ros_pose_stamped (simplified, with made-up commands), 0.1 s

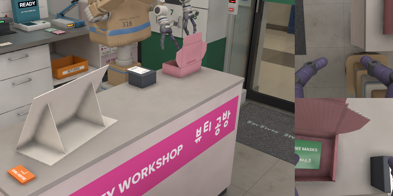R 490 -93 170, 52 -21 -83, -1 -97 24, 126, tips 0 -79 143, 0 79 144. L 387 260 177, 26 0 -96, 1 -100 0, 52, tips 0 35 146, 0 -34 147. Base. Camera 1735 -1714 775, -60 68 -41, 75 66 0
right_pose: {position: {x: 0.4897, y: -0.0927, z: 0.1698}, orientation: {x: 0.956, y: 0.030, z: 0.267, w: 0.117}}
right_gripper: {position: 0.1261}
right_thumb: {thumb_x: 0.0000, thumb_y: -0.0794, thumb_z: 0.1430}
right_index: {index_x: 0.0000, index_y: 0.0792, index_z: 0.1438}
left_pose: {position: {x: 0.3867, y: 0.2604, z: 0.1767}, orientation: {x: -0.991, y: -0.003, z: -0.132, w: 0.000}}
left_gripper: {position: 0.0524}
left_thumb: {thumb_x: 0.0000, thumb_y: 0.0348, thumb_z: 0.1458}
left_index: {index_x: 0.0000, index_y: -0.0342, index_z: 0.1466}
base: {forward: 0.0000, left: 0.0000, turn_left: 0.000}

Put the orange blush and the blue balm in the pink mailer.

right_pose: {position: {x: 0.4860, y: -0.1168, z: 0.1834}, orientation: {x: 0.952, y: 0.040, z: 0.268, w: 0.145}}
right_thumb: {thumb_x: 0.0000, thumb_y: -0.0793, thumb_z: 0.1431}
right_index: {index_x: 0.0000, index_y: 0.0794, index_z: 0.1434}
left_pose: {position: {x: 0.3869, y: 0.2605, z: 0.1769}, orientation: {x: -0.991, y: -0.003, z: -0.133, w: 0.001}}
left_gripper: {position: 0.0526}
left_thumb: {thumb_x: 0.0000, thumb_y: 0.0356, thumb_z: 0.1456}
left_index: {index_x: 0.0000, index_y: -0.0343, index_z: 0.1470}
